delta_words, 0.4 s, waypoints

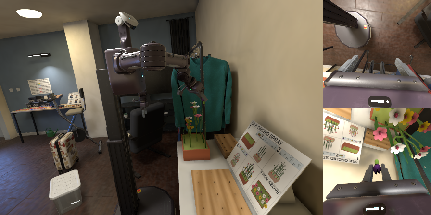R 238 204 946, 57 79 23, -38 0 92, 22. L -202 404 1444, 0 100 0, 4 0 100, 110. Base. Camera 614, -2 24 97, 99 10 0

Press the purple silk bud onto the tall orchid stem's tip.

R left 22 up 18 away 87 tipnear 1 ccw 7 tipleft 2 close 22 L away 1 tipaway 0 B500500500
